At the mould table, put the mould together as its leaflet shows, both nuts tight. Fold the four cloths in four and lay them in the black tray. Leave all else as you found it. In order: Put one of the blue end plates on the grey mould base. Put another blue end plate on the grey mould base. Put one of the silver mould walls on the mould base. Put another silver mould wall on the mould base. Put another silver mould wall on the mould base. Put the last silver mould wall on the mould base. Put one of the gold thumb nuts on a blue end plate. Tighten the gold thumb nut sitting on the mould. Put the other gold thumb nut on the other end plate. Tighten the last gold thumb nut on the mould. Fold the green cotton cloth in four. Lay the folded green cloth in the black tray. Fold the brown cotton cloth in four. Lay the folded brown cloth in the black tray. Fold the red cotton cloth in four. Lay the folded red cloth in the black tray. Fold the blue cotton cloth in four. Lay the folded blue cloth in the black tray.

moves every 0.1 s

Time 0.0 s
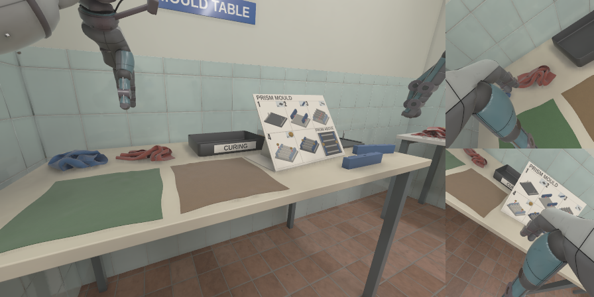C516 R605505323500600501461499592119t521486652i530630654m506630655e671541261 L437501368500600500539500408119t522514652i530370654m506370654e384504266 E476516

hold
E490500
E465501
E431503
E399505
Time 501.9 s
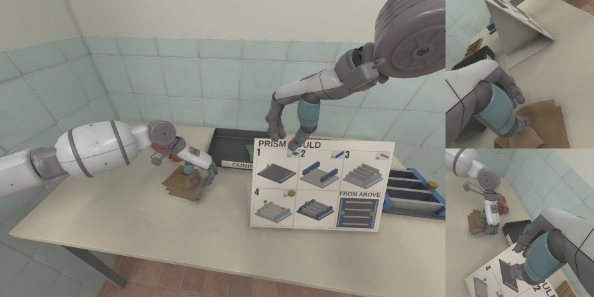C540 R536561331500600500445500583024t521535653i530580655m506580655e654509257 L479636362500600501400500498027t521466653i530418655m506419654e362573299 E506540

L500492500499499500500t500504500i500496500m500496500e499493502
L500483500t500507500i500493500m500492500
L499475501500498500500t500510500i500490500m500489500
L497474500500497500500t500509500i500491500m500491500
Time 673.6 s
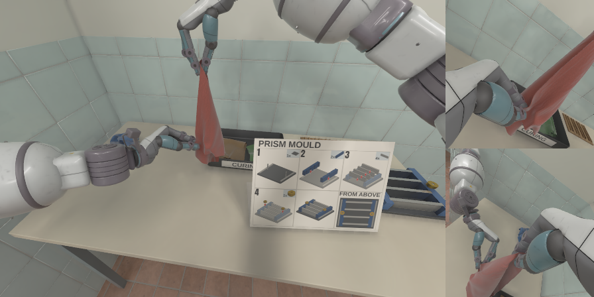C540 R485534375500600500401500512000t519553653i530565656m505563654e595526317 L476591363587542524526500404000t521449654i529435655m506439653e337553269 E506540

R503500501500505500500 L492495504500501504500
R504500502500509500500 L487492506500502506500
R505501502500511500500 L485492506499502508500
R505501503500513500500e513494493 L483491507499503509500
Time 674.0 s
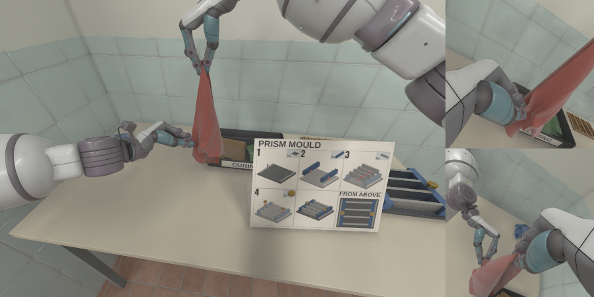C540 R486534376500600500403500522000t519553653i530565656m505563654e598525315 L471589365584549522524502403000t521449654i529435655m506440653e336549267 E506540

R505502503501513500500e513493493 L482490508499503510500
R504502503501514500500e512492493 L482489509499503510500
R504504503500514500500 L481490509499503511500
R503504503500514500500 L482490509499503511500
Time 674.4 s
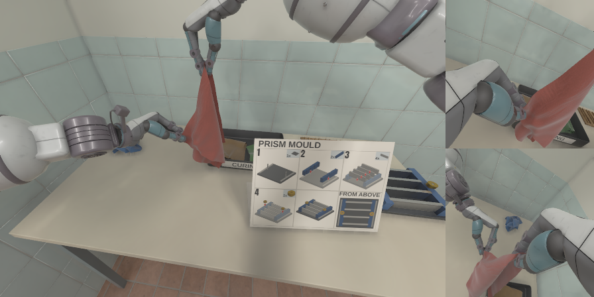C540 R488535377500600500409500541000t520553653i530565656m505563654e602522313 L464586368578560518520504402000t521449653i529435655m506440653e335544265 E506540

R503506503500514500500 L481490509499503511500
R502506503501514500500 L482490508499503510500
R501506502501514500500 L482490508499503510500
R500507502501513500500 L482490508499503510500
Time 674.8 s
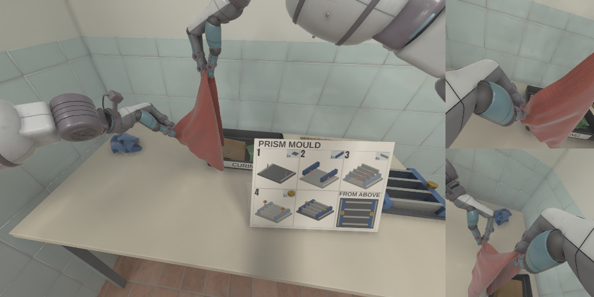C540 R489537378500600500418500558000t520553653i530566656m505562654e605521311 L456583372569571514515505401000t521448653i529435656m506439653e334540264 E506540

R500508502500514500500 L482489508499504510500
R499509503500514500500 L482490509499503510500
R498509503500514500500e501493498 L483490509499503511500
R497510502500513500500e500492498 L483491509499503511500e501490504
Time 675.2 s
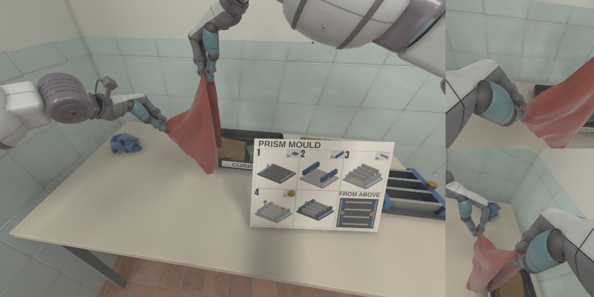C540 R488541379500600500431500572000t521553653i530566656m505562654e605519311 L449579375559580510510505401000t520448653i529435656m506439653e334537264 E506540

R497510502501514500500 L482490508499503510500
R497510502501514500500 L482490509499503510500
R496511502500514500500 L482491508499503510500
R495512502500514500500 L483490509499503511500
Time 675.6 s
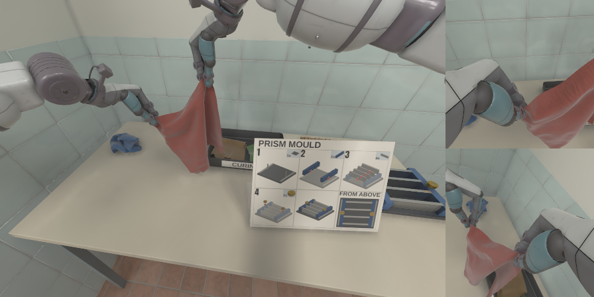C540 R487545380500600500446500584000t521553653i530566656m505562654e604517311 L441575378548588507505505400000t520447653i529435656m505438654e335534265 E506540

R494513502500514500500 L482491508499503511500
R493513502501513500500 L482490509500503511500
R493514502501513500500 L483491508499503510500
R492514501500514499500 L483491509499503510500
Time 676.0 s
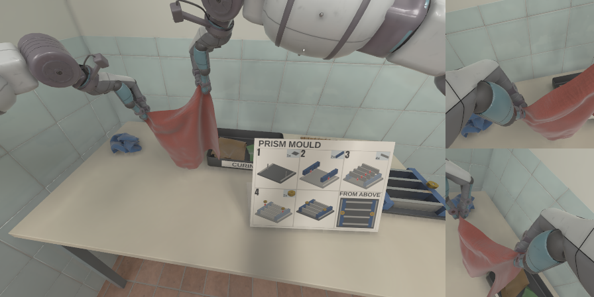C540 R485550381499600500463500593000t521553653i530566656m505562654e601517312 L433571381535594505500505400000t520447653i529435656m505439653e336532267 E506540

R490514502500514499500e484495506 L483491508499503510500
R489515502500514500500e484496506 L482491509499503511500
R489515502501514500500e483496506 L482491508499503511500
R489517501500514500500 L483492508499503510500
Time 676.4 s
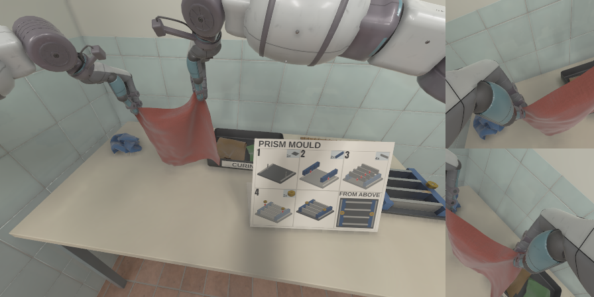C540 R481557382500600500482500598000t521553653i530566656m505562654e595516315 L426569385521598502495503400000t520447653i529435656m505438654e338529270 E506540

R488516502500514500500 L483492508500503510500
R487516502500513499500 L484492508500503510500
R487515502500512499500 L485492507499502509500
R488513501501510499500 L487493506499502508500
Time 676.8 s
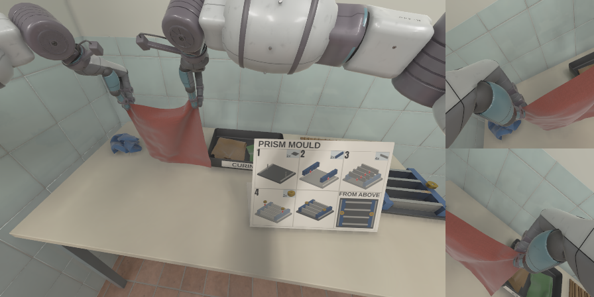C540 R476563382500600500500500600000t522553653i530566656m506561654e586517318 L419566388509600501491502400000t520447653i530434656m505438654e339527272 E506540

R490511501501508500500 L489494505499502507500
R493508501500507500500t503528488 L492496504500502506500
R495506501500505500500 L494497503500501504500e502495502
R497504500500503500500 Le501494500
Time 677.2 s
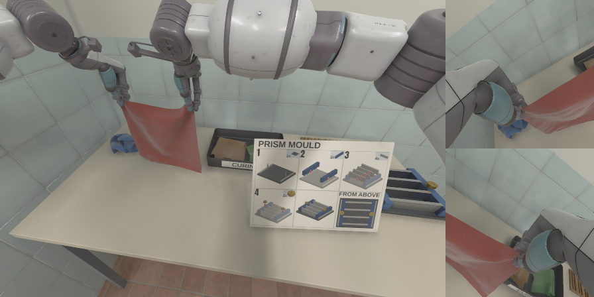C540 R472567383500600500511500599000t522553653i530566656m506561654e581518320 L415564389501600500488500401000t519447653i530435656m505437655e340526273 E506540

hold
L500499500
hold
hold
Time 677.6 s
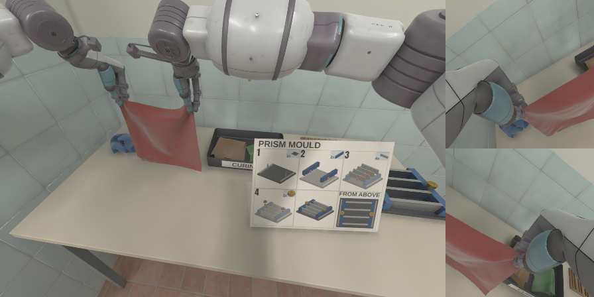C540 R472567383500600500511500599000t522553653i530566656m506561654e581518320 L414563390500600500488500401000t519447653i530435656m505438654e340525274 E506540

hold
hold
hold
hold
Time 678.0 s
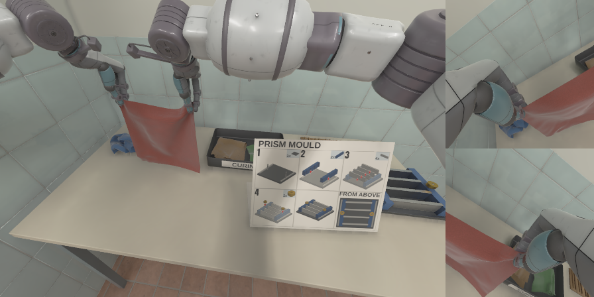C540 R472567383500600500511500599000t522553653i530566656m506561654e581518320 L414564390500600500488500401000t519447653i530435656m505438654e340525273 E506540

hold
hold
hold
hold
